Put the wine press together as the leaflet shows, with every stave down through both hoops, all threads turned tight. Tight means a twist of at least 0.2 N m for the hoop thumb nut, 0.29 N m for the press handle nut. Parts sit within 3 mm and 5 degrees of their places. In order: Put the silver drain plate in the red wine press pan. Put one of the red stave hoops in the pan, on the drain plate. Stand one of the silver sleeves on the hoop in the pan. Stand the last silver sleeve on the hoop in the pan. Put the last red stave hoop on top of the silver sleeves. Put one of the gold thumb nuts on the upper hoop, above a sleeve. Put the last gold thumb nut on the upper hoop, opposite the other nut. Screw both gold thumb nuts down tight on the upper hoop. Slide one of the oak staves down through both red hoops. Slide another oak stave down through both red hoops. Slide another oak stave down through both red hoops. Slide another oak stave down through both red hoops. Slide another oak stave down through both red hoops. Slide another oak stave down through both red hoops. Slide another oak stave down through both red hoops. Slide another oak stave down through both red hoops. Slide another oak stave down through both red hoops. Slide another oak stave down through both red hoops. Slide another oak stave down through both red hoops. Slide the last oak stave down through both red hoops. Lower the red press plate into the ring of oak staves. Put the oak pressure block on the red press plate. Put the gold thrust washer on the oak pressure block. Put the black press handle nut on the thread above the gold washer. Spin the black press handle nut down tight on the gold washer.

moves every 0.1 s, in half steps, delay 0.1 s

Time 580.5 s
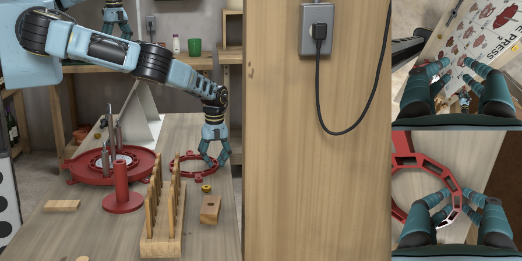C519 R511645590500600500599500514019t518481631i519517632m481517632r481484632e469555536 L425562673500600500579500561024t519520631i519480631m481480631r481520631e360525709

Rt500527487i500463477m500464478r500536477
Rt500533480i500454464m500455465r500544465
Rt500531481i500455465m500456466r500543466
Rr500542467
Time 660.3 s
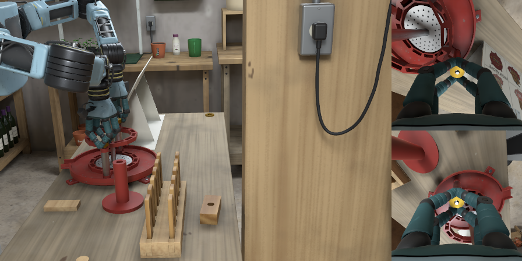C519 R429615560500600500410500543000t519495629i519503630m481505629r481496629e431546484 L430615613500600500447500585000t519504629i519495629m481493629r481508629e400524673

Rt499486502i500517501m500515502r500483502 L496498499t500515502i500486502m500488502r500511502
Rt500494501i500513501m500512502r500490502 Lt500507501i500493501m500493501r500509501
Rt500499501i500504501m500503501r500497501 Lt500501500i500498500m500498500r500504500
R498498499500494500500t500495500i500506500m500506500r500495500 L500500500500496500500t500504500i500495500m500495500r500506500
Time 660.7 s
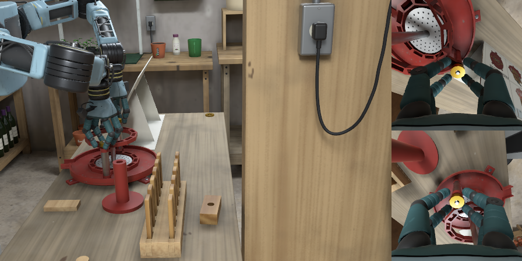C519 R429615560500600500410500543024t518480631i519521631m481520631r481480631e431546484 L430615613500600500448500585023t519520631i519481631m481481631r481520631e400524673

R498498499500466500500t500491500i500508500m500508500r500491500 L500498500500464500500i500495500m500495500r500504500
R498498499501432498500e503486503 L498498499500426500500
R498500499501408498500r500494500 L497498501501398498500
R498500499498400499500t500505500i500495500m500494500r500505500 L497500501500388500500t500495500i500505500m500505500r500495500e501498498
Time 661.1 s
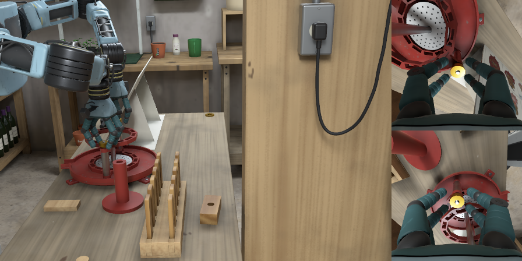C519 R429615559500600500402500519039t518472631i519528631m481527631r481473631e431544485 L430615613500600500427500568031t519524631i519477631m481477631r481524631e400524674

R498500499498398499500t500505500i500495500m500495500r500505500 L498500499500384500500t500495500i500505500
R498498499500396500500t500505500m500495500r500505500 L498500499500384500500t500495500i500505500
R498498499500396500500t500506500i500495500m500494500r500505500 L498498499500384500500t500495500i500505500m500505500r500495500e500500500
R498498499500400500500i500495500r500505500 L498498499500390500500t500495500i500505500m500505500r500495500
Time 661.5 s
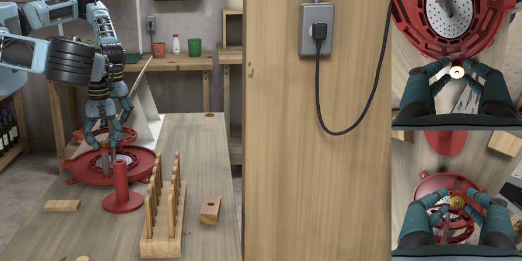C519 R429615559500600500410500457030t518477631i519524631m481523631r481477631e432542485 L430615613500600500400500503021t519519631i519481631m481482631r481519631e400524673

R498500499500428500500t500506500m500494500r500505500 L498498499500420500500t500495500i500505500m500505500r500495500
Rt500506500i500495500m500494500r500505500 Lt500495500i500505500m500505500r500495500
Rt500506500i500495500m500494500r500505500 Lt500495500i500505500m500505500r500495500
Rt500506500i500495500m500494500r500505500 Lt500495500i500505500m500501500r500495500
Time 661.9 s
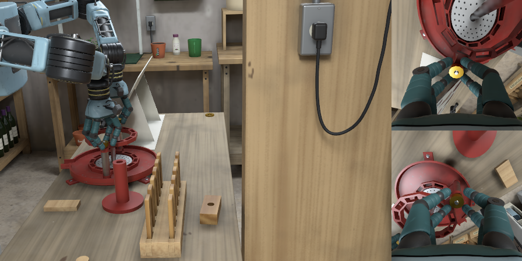C519 R429615559500600500434500425018t518484631i519518631m481516631r481482631e432542485 L430615613500600500408500460010t519513631i519487631m481486631r481514631e400524673

Rt500506500i500495500m500494500r500505500 Lt500495500i500505500r500495500
Rt500506500i500495500m500494500r500505500 Lt500495500i500505500r500499500
Rt500506500i500495500m500494500r500505500 L498500499t500495500i500505500
R498498499501504498500t500505500i500495500m500497500r500505500 L498500499500504500500t500499499i500502499m500504498r500496498
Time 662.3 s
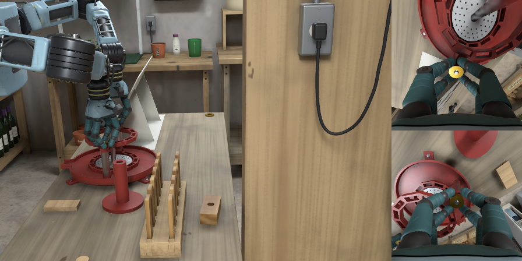C519 R429615559500600500434500425005t518491632i519513631m481510632r481488631e432542485 L430615613500600500408500460000t519507631i519492631m481486632r481511632e400524673

R498500499500532500500t500500499i500495500m500500499r500505500e501498504 L498500499500536500500t500495497i500508496m500511496r500489496
R498500499500566500500i500495500r500506500 L498500499500574500500t500494496i500511494m500514494r500486494
R498500499500592500500i500495500 L498498499500602500500i500510495m500511496r500488495
R496500499500602500500t500505499i500497499m500494498r500504498 L499498497500612500500t500494497i500511494m500511495r500488494e500496500
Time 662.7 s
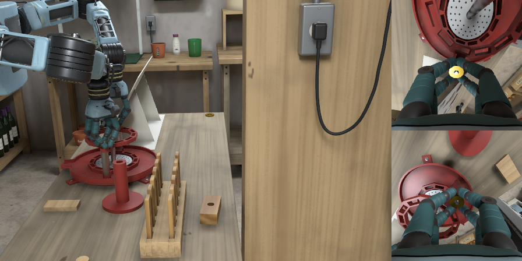C519 R429615560500600500417500444000t518491631i519508631m481511632r481492632e432542485 L430615613500600500401500487000t519505630i519493630m481491630r481508631e400524674

R496500499500604500500t500510496i500490494m500485494r500510494 L499498497500616500500t500492497i500513494m500511495r500486494
R496498499500604500500t500515494i500484490m500479490r500517490 L497498497501616498500t500491496i500515492m500513494r500485493
R498498499500604500500t500515493i500482489m500479489r500519489e498508499 L497498497501616498500t500490495i500517491m500514493r500484492e501498496
R498498499500600500500t500511494i500484491 L497498497500612500500t499489494i500518490m500515492r500483491
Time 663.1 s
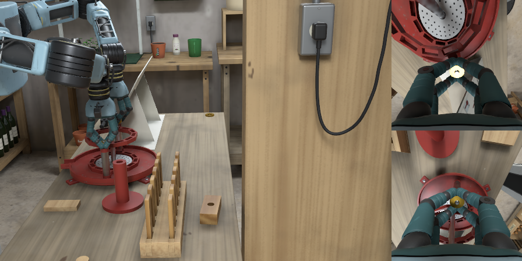C519 R429615560500600500400500504000t519497629i519504629m481504629r481496629e431545485 L430615614500600500416500554000t519505630i519493630m481494629r481506630e400524674

R498496499500572500500t499505496i500490494m500490494r500509494 L497498497500582500500t499494496i500512493m500509495r500489494
Rt499494500i500502499m500503499r500496499 Lt499505500i500499499m500496501r500503500
Rt499485502i500512502m500513502r500486502 L497496497500514500500t499514502i500487502m500487503r500513502
Rt499484502i500515502m500515502r500484502 Lt499515502i500485502m500485503r500515502
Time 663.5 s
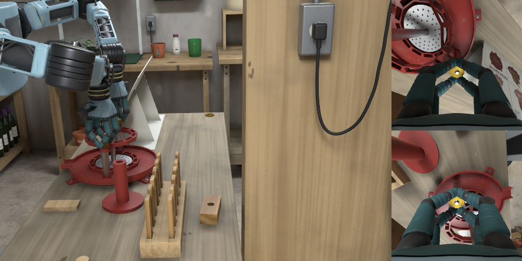C519 R429615560500600500410500543000t519495629i519505629m481505629r481496628e431546485 L430615613500600500447500585000t519505629i519495629m481495628r481505629e400524673

Rt499485503i500515503m500516503r500484503 Lt499514502i500484502m500484503r500515502
Rt500494501i500512502m500511502 Lt500508501i500492501m500491501r500512501
R498500499t500499501i500503501m500503501r500497501 Lt500502501i500498501m500497501r500504501
R498500499500496500500t500496500i500505500m500504500r500495500 L500500500500496500500t500505500i500495500m500495500r500505500
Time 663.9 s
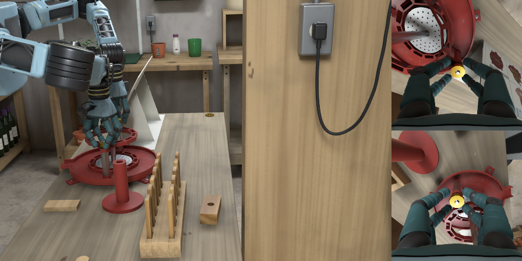C519 R429615560500600500410500543024t518480631i519520632m481520631r481480631e431545485 L430615613500600500448500585024t518520631i519481631m481480631r481521631e400524673

R498500499500468500500t500491500i500508500m500509500r500491500 L498500499500464500500t500504500
R498500499500434500500i500508499 L498498499500426500500e500496500
R498500499501408498500 L497498501500398500500r500501500
R498498499501398498500t500506500i500494500m500494500r500506500 L497498501500388500500t500495500i500505500m500505500r500494500
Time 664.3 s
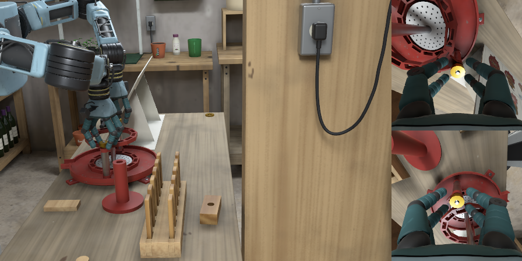C519 R429615559500600500402500519039t519472632i519527631m481528632r481473631e431544485 L430615613500600500427500568032t518524631i519476631m481476631r481524631e400523673

R498498499500396500500t500506500i500495500m500494500r500506500e502484505 L498500499500384500500i500505500m500505500r500494500e500500500
R498500499500396500500t500506499m500494499 L498500499500384500500t500495500m500505500
R498500499500398500500t500506500i500494500m500493500r500506500 L498500499501384498500t500495500i500505500m500505500r500494500
R498500499500402500500t500506500r500506500 L498498499501390498500t500495500i500505500m500505500r500494500
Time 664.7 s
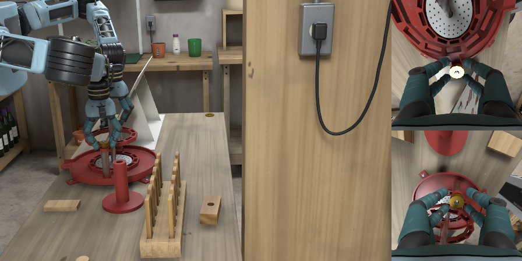C519 R429615559500600500410500457029t519478631i519523631m481523631r481478631e432542485 L430615613500600500400500503022t518519631i519481631m481481631r481519631e400524673

R497498501500428500500t500505500i500495500m500495500r500506500 L498498499500420500500t500495500m500505500e500498500
Rt500506500i500494500m500494500r500506500 Lt500495500i500505500m500505500r500494500
R498498499t500506500i500495500m500494500r500506500 Lt500495500i500505500m500505500r500494500
Ri500495500m500494500r500506500 Lt500495500m500505500r500494500
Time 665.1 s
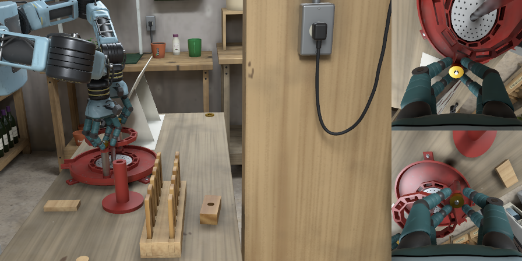C519 R429615560500600500434500425016t519485631i519517631m481516631r481484631e432541485 L430615613500600500408500460011t518513631i519486631m481486631r481513631e400524673

Rt500506500i500494500m500494500r500506500 L498500499t500495500i500505500m500501500r500499500
Rt500506500i500495500m500494500r500506500 Lt500495500i500505500r500500499
Rt500506500i500495500m500494500r500506500 Lt500495500i500505500
R498500499500504500500t500501500i500494500m500494500r500506500 L498500499501504498500i500505500
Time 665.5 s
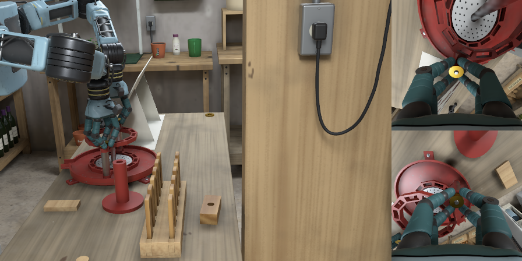C519 R429615560500600500434500425003t519491632i519511631m481510632r481490632e432541485 L430615613500600500408500460000t518507631i519491631m481487631r481511632e400524673

R498500499500532500500i500494500m500499499r500505499 L498498499501536498500t500498498i500503498m500505498r500495498
R498500499500566500500t500504499i500497499m500495498r500505498e500502500 L498498499500574500500t500493496i500511495m500513495r500487495
R498500499500592500500t500511496i500491495m500487494r500512494 L498500499500602500500t500489493i500517490m500519491r500480491
R498500499500602500500t500515493i500484490m500479489r500519489 L498500499500612500500t500487493i500519489m500520490r500479489
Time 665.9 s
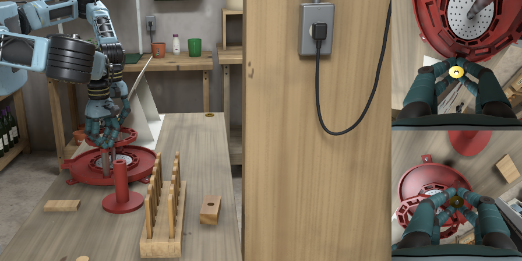C519 R429615560500600500417500444000t519492632i519507632m481509632r481493632e432542485 L430615613500600500401500487000t518505630i519493631m481491630r481509630e400524673

R498498499500604500500t500516492i500480489m500476488r500521488 L499498497500616500500t500488494r500481490e504498495
R496498499500604500500m500478488 L497498497500616500500m500515492
R498496499500604500500 L497496497500616500500
R498498499500600500500t499510495m500482489 L495496496500612500500i500518490r500486492
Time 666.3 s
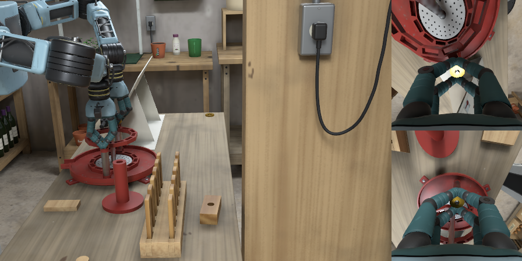C519 R429615560500600500400500504000t520499629i519506630m481503630r481497630e431544485 L430615614500600500416500554000t519505630i519494630m481497628r481504629e400524674

R498498499500572500500t499504497i500488493m500489493r500511493 L497498497500580500500t499494496i500512493m500507496r500491495e501496496
Rt499493500i500501498m500502498r500497498 L497498497500542500500t499504500i500500498m500495500r500503500
Rt499484502i500511501m500513501r500487501 Lt499512501i500490501m500486503r500513502
Rt499483502i500514502m500516502r500484502 Lt499513501i500488501m500484503r500515502
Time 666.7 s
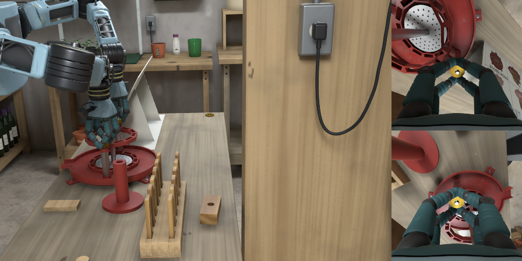C519 R429616560500600500410500543000t520496629i519505629m481504629r481496629e431546485 L430615613500600500448500585000t519507629i519493630m481496628r481505629e400523673

R498496499501500498500t499484502i500515502m500517502r500484502 Lt500513502i500488502m500485504r500516503
R496498499t499494501i500512501m500513501 Li500493501m500492502r500512502
Rt500499500i500504500m500504500r500497500 Lt500502500i500498500m500498500r500505501
R498500499500496500500t500496500i500505500m500505500r500495500 L498498499500494500500t500504500i500494500m500495500r500505500
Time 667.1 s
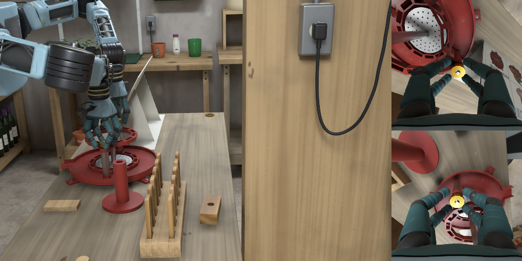C519 R429615559501600500410500543025t519480631i519521631m481521631r481480631e431546484 L430615613500600500448500585023t519520631i519482631m481481632r481521631e400523673

R498500499500468500500t500491500i500508500m500508500r500491500e502490505 L498498499500464500500
R498500499500434500500 L498498499500426500500
R498498499500408500500 L497500501500398500500r500501500
R498498499500398500500t500506500i500494500m500495500r500505500 L497500501500386500500t500495500i500505500m500506500r500495500
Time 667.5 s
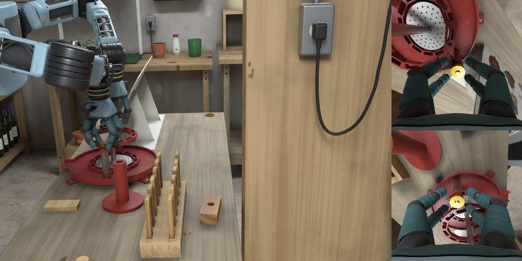C519 R429615559500600500402500520039t519472631i519527631m481528631r481473631e431544485 L430615613500600500427500568031t519523631i519477631m481477631r481524631e400523673

R498498499500396500500t500506500i500494500m500495500r500505500 L498500499500384500500i500505500e500500500
R498500499498396499500m500495500 L498500499500384500500t500495500i500505500r500495500
R498500499498396499500t500506500i500494500m500494500r500505500e506484508 L498498499500386500500t500495500i500505500m500506500r500495500
R498498499500400500500t500506500i500494500m500494500r500505500 L498498499500390500500t500495500i500505500m500506500r500495500
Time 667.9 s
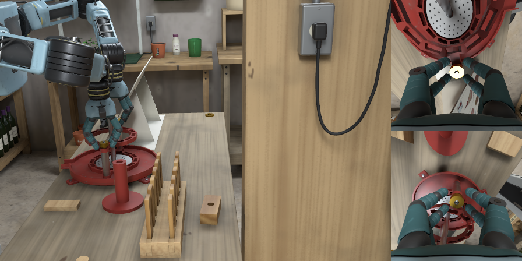C519 R429615559500600500410500457029t519478631i519523631m481524631r481477631e432542485 L430615613500600500400500503021t519518631i519481631m481482631r481519631e400524673

R497498501500430500500t500506500i500494500r500505500 L497498501500422500500t500495500i500505500m500506500r500495500
R497498501501464498500t500506500i500494500m500494500r500505500 L497500501501458498500t500495500i500505500m500506500r500495500
Rt500506500i500494500m500494500r500505500 Lt500495500i500505500m500506500r500495500
R498500499500498500500t500506500i500494500r500505500 L498500499500498500500t500495500i500505500m500502499r500495500
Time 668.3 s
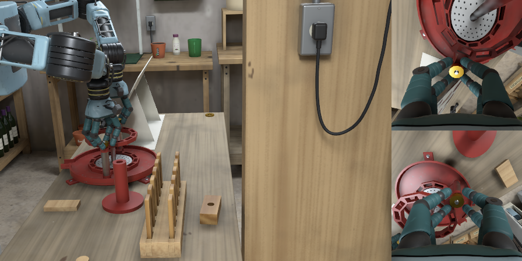C519 R429615560500600500433500425015t519485631i519516631m481517631r481482631e432541486 L430615613500600500408500460010t519512631i519487631m481488632r481514631e400524674

Rt500506500i500494500m500494500r500505500 Lt500495500i500505500r500495500
Rt500506500i500494500m500494500r500505500 Lt500495500i500505500m500500499r500499500
Rt500506500i500494500m500494500r500505500 Lt500495500i500505500
R498500499500504500500i500494500m500494500r500505500 L498498499500504500500t500498499i500503498m500505498r500495498
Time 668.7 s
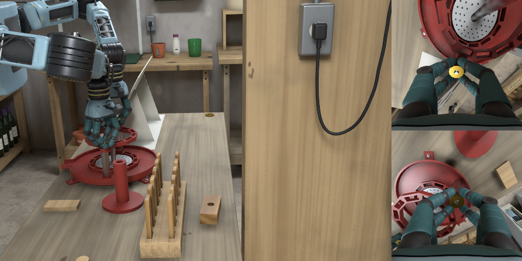C519 R429615560500600500434500425002t519492632i519510632m481511631r481488631e432541486 L430615613500600500408500460000t519507631i519492631m481488631r481511632e400524674

R498500499500532500500i500499499m500494499r500505500 L498498499500536500500t500494496i500510495m500513495r500487495
R498500499500566500500r500505500 L498498499500574500500t500493496i500511494m500514494r500486494e501494498
R498500499500592500500t500507497i500491496m500492496r500506497 L498498499501602498500t500492496i500512494m500514494r500486494
R498498499500602500500t500512494i500483492m500484492r500513493 L497498497501614498500t500492496i500514493m500514493r500486493
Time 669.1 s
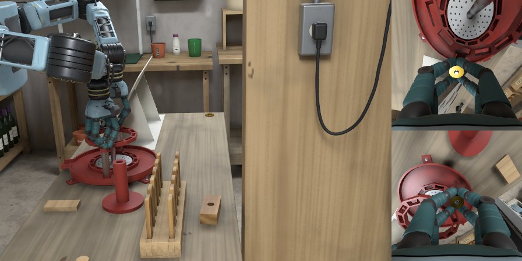C519 R429615560500600500417500444000t519494632i519509632m481509632r481492632e432542485 L430615613500600500401500487000t519505630i519493630m481492630r481507630e400524673

R496498499500604500500t500516492i500476488m500478488r500519489 L497498497500616500500t500490495i500516492m500515492r500484492
R498498499501604498500e499508497 L497498497500616500500t499489494i500518490m500517491r500483490e503498497
R498498499501604498500 L497498497500614500500r500482490
R498498499501600498500 L497496497500610500500t499489494i500518490
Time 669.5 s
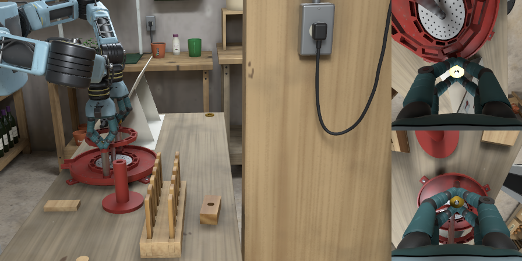C519 R429615560500600500400500504000t520498630i519505631m481506631r481494630e431544485 L430615614500600500416500555000t519505630i519494630m481494630r481506630e400524673

R498498499500572500500t499506496i500486492m500487493r500511494 L497496497500580500500t499494496i500512493m500511494r500489494
R499498497502538501500t499493500i500500497m500500498r500499499 L497496497500542500500t500504500i500500499m500499499r500501499
Rt499485501i500511499m500511500r500489501 Lt500512501i500490501m500490501r500510501
Rt499483502i500514501m500513501r500487502 Lt500512501i500488501m500488501r500511501
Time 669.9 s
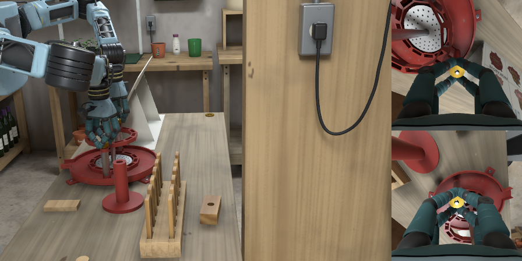C519 R429615560500600500410500543000t520497629i519505630m481507630r481493630e431546484 L430615613500600500448500585000t519507630i519493630m481493630r481508630e400524674

Rt499485502i500515502m500513501r500487502 Lt499510501i500488501m500488501r500511501
Rt499493501i500510501 L498500499i500494501m500493501r500508501
Rt500499500i500503500m500502500r500498500 Lt500501500m500498500r500503500
R499500502498496499500t500496500i500504500m500504500r500496500 L500500500500496500500t500505500i500495500m500495500r500505500
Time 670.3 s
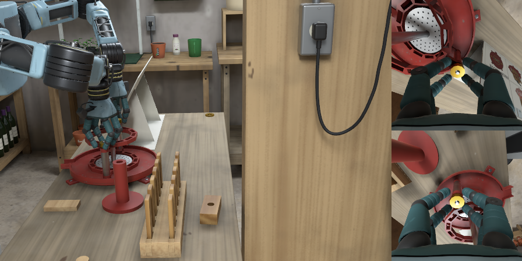C519 R429615559500600501410500543023t518480631i519520631m481520631r481481631e431546484 L430615613500600500448500585020t518518631i519482631m481481631r481519631e400524674

R497500501498468499500t500490500i500509500m500509500r500490500 L498500499500464500500t500506500i500494500m500495500e501496498
R498498499500432500500 L498498499500426500500r500504500
R498498499500408500500e503486503 L498498499500398500500
R498498499500398500500t500506500i500494500m500495500r500506500 L498498499500388500500t500495500i500505500m500504500r500495500
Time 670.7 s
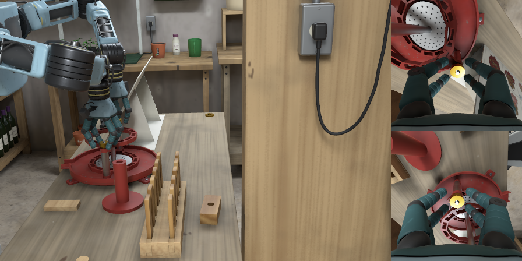C519 R429615559500600500402500519039t518472631i519527631m481527631r481473632e431545485 L430615613500600500427500568031t518524631i519477631m481477631r481523631e400524673

R497500501500396500500t500506500i500494500m500495500r500506500 L497500501500386500500t500495500r500495500
R498500499500396500500m500495500 L497500501500384500500r500495500e501500498
R498498499500396500500t500506500i500494500m500495500r500506500e503486503 L497500501500384500500t500495500i500505500m500504500r500495500
R498498499501400498500t500506500i500494500m500495500r500506500 L498498499500388500500t500495500i500505500m500504500r500495500
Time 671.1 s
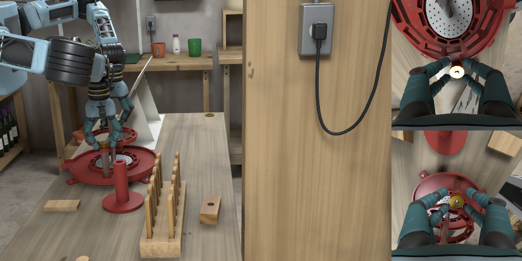C519 R429615560500600500410500457029t518477631i519522631m481523631r481477632e432542485 L430615613500600500400500503022t518519631i519482631m481481631r481519631e400523673

R498498499500428500500t500506500i500494500m500495500r500506500 L498498499501420498500i500505500m500504500r500495500
Rt500506500i500494500m500495500r500506500 Lt500495500i500505500m500504500r500495500
Rt500506500i500494500m500495500r500506500 L498500499500488500500t500495500i500505500m500504500r500495500
R498500499t500506500i500494500m500495500r500506500 Lt500495500i500505500m500504500r500495500
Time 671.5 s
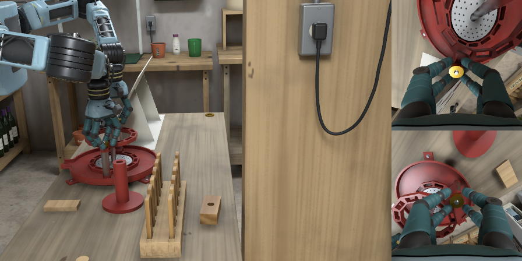C519 R429615559500600500434500425015t518485631i519515631m481517631r481484632e432541486 L430615613500600500408500460010t518513631i519487631m481485631r481513631e400524673

Rt500506500i500494500m500495500r500506500 Lt500495500i500505500m500504500r500495500
Rt500506500i500494500m500495500r500506500 Lt500495500i500505500m500499500r500499500
Rt500506500i500494500m500495500r500506500 Lt500495500i500505500m500499500
R498500499501504498500t500505500i500494500m500495500r500501500 L498498499500504500500t500499500i500503499m500503499r500496499
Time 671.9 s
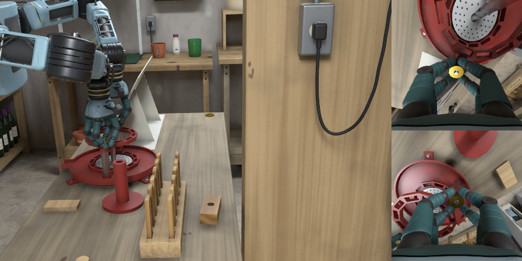C519 R429615559500600500434500425001t518491632i519509632m481512631r481490632e432541486 L430615613500600500408500460000t518507631i519492631m481486631r481511632e400524673

R498500499501532498500t500504499i500499499m500494500 L498498499500536500500t500496497i500509495m500511496r500489495
R498500499500566500500m500494500r500500499 L498500499500574500500t500494496i500511494m500513495r500486494
R498500499500592500500t500505497i500493497m500495497r500508497e498508499 L498500499501602498500i500512494m500513495r500486494e501498498
R498500499500602500500t500510495i500485493m500488493r500516493 L499498497501614498500t500493496i500513493m500513494r500485493
